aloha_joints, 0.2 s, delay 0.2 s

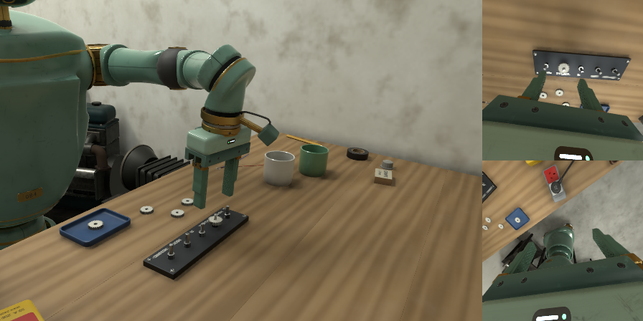R joints 157 48 -107 98 -105 136 -168, 462 -259 278, 1 0 -100, -21 -98 0, 110. L joints 112 4 -87 37 136 -123 76, 672 97 71, -6 -1 -100, -1 -100 1, 62. Torso joints 186. Camera 1092 -374 375, -57 74 -35, 77 63 6
[1.949, 0.061, -1.522, 0.639, 2.374, -2.147, 1.326, 0.56, 2.734, 0.833, -1.862, 1.710, -1.828, 2.368, -2.935, 1.00, 0.186]

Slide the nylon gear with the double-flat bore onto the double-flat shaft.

[2.098, 0.288, -1.592, 1.119, 2.508, -2.132, 1.582, 0.72, 2.733, 0.833, -1.863, 1.709, -1.829, 2.367, -2.936, 1.00, 0.186]
